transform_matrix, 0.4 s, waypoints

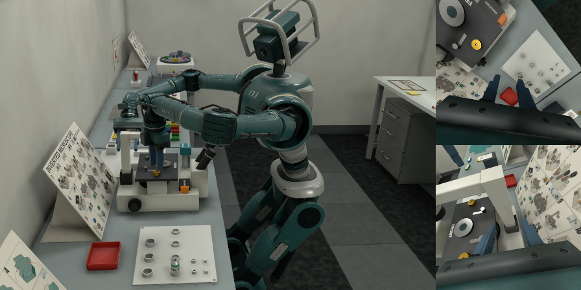R 569 -56 195, 1 79 -62, 100 0 1, 54. L 446 189 243, -1 -1 -100, -50 87 0, 36. Base. Camera 367 1456 847, -8 -92 -39, -100 8 3
right matrix: -0.007 1.000 0.011 0.569 0.619 -0.004 0.786 -0.056 0.786 0.012 -0.619 0.195; gripper: 0.054
left matrix: -0.868 -0.497 -0.010 0.446 -0.497 0.868 -0.009 0.189 0.013 -0.003 -1.000 0.243; gripper: 0.036
base: 0.000 0.000 0.000

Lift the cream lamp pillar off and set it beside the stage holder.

right matrix: -0.007 1.000 0.011 0.566 0.619 -0.005 0.785 0.000 0.785 0.012 -0.619 0.158
left matrix: -0.868 -0.497 -0.010 0.446 -0.497 0.868 -0.009 0.189 0.013 -0.003 -1.000 0.242
